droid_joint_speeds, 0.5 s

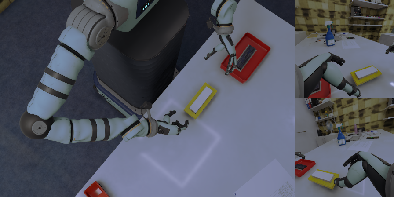R joints 14 78 -47 121 53 -3 73, 380 -203 119, -1 82 -58, 100 2 0, 27, tips 13 12 104, 13 66 106, 6 37 62. L joints 19 44 -47 132 30 -60 106, 362 40 123, 1 -71 -70, -100 -1 0, 81, tips 13 8 104, 18 -86 105, 4 -87 105. Torso joints 266. Base. Camera 460 -493 1243, -18 23 -96, 77 64 1

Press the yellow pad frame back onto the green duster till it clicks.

[0.00, 0.00, 0.00, 0.00, 0.00, 0.00, 0.00, 0.67, 0.000, 0.000, 0.000, 0.000, 0.000, 0.000, 0.000, 0.000, 0.000, -0.11, 0.13, 0.08, 0.03, -0.02, 0.27, -0.04, 0.00, 0.000, 0.000, 0.000, 0.000, 0.000, 0.000, 0.000, 0.000, 0.000, 0.000, 0.000, 0.000, 0.000]
